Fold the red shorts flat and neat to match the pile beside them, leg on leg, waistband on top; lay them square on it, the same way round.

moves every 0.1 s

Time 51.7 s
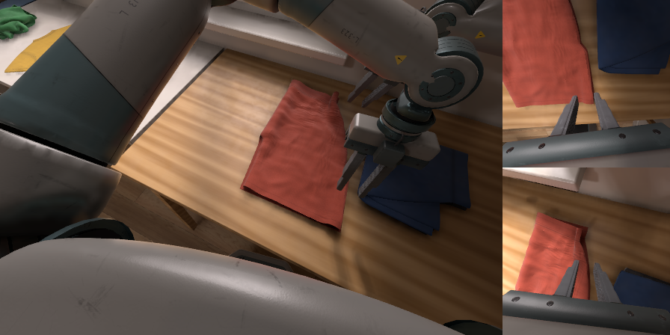C560 R576610369487596526594521473034e638538285 L553609296493598484593500462037e484521343

hold
L497499501
L495499502500498500500
L491499504500496500500
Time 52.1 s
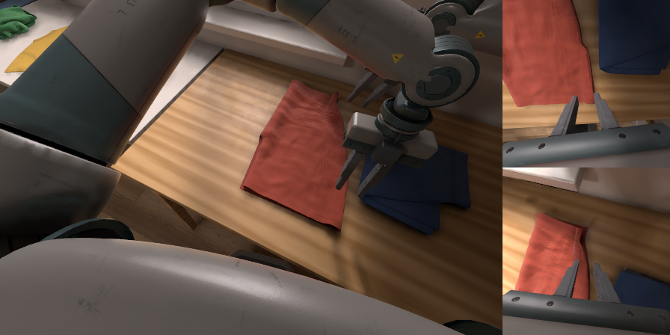C560 R576610369487596526594521473034e638538285 L552609297493598484593500463037e483521344

L488498506501494500503
L485497509501492500500
R500499498499502500503 L482497511501491500503
R500498497499503500500 L478497513500489500500
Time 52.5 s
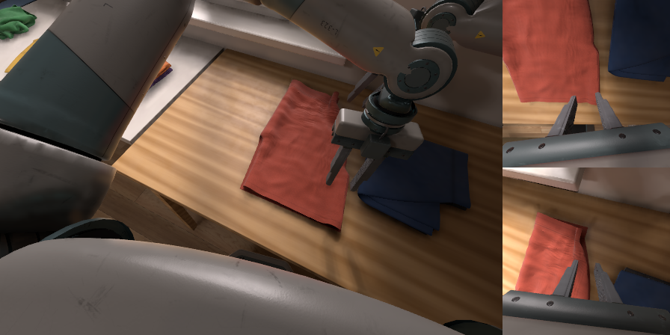C560 R577610369487596526594521472037e638538285 L547608300495599484596500472043e477520346

R501498497499505501500 L476497515500487500503
R502497496499507501500 L474497517500485500500
R503497495498509501504e501496499 L473497519501484500504e466492507
R503497493498511501500e500495499 L472498521501483501500e464492507
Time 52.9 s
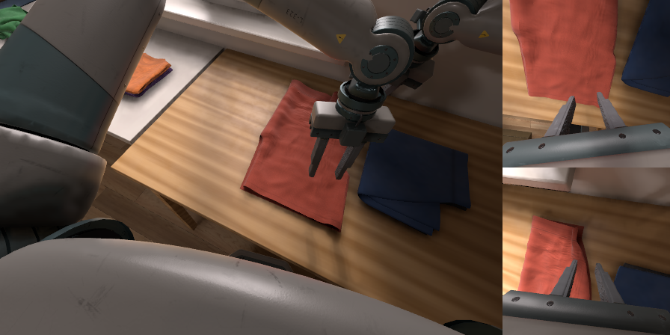C560 R578610368488596525591521463041e639537285 L538608307498599484600500491050e466518349

R502497492497512502503 L471498522501482501504e463493506
R502497491497514502500 L472499524500481500500e461497506
R502497490497515502503 L472499525501480500504
R502497489496516502500 L473500526501480500500
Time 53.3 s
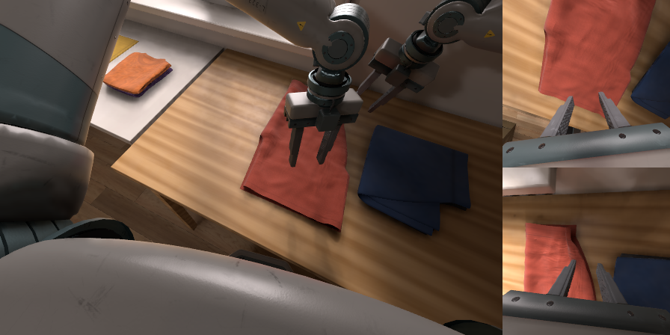C560 R579609365490597524582522447047e639536283 L529608316502599484599501514058e453515351

R502497488496517503503 L474500526501479501504
R501497488496518503500 L476501527501479501500
R500498487496519503504 L477502528501479501505
R499498486496520503500 L479503528501479500500
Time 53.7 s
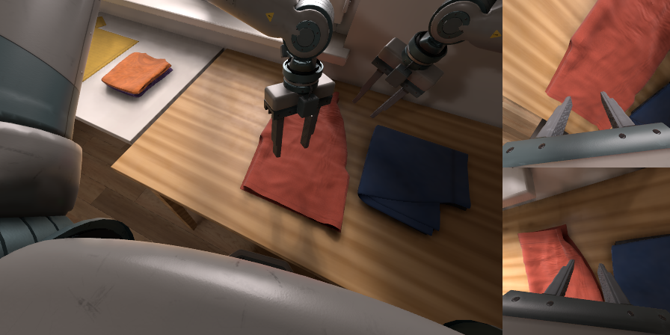C560 R580609361491597521570522432054e640535282 L522608324504599486593501536066e440514351

R498499485496520503504 L481504528501479500504e473500499
R497499484495520503500 L483504528501479500500e477500499
R496500483495521503504 L485504528501479501503e481500499
R495501482495521503500 L487504528501480500500e483502499
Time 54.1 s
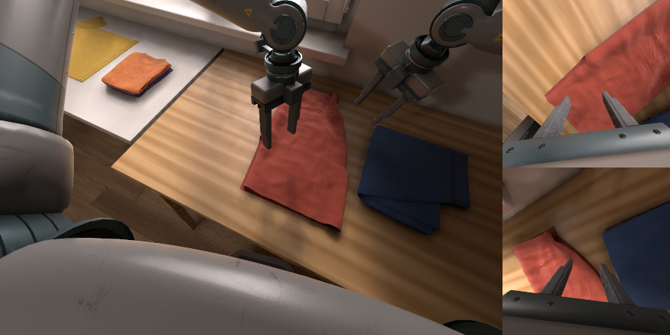C560 R579609356492598518550520416062e641534281 L516610334507599488581501559073e431514351

R493502482495522503503 L489505527501481500504
R492502481495521503500 L491505525501482500500
R491502481495521503504e499497501 L492506524501483501500
R490502481495521503500 L494506522501484500500
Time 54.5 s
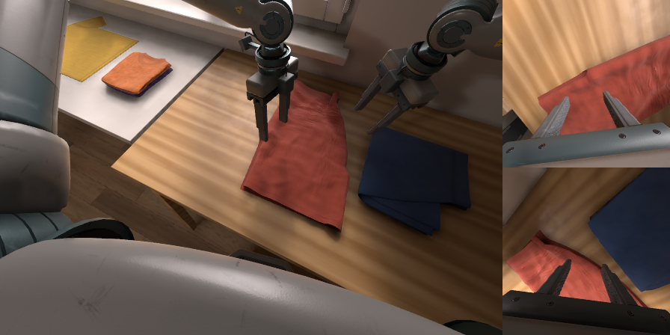C560 R576610349493599514522515404069e642534280 L513612345509599491564501577077e427515351

R489503481495521503503 L495506520501485500505
R487503481496520503500 L497505518501487500500
R487504481496520503504 L498504516501489500500
R487504481496519503500 L499503514501490500500
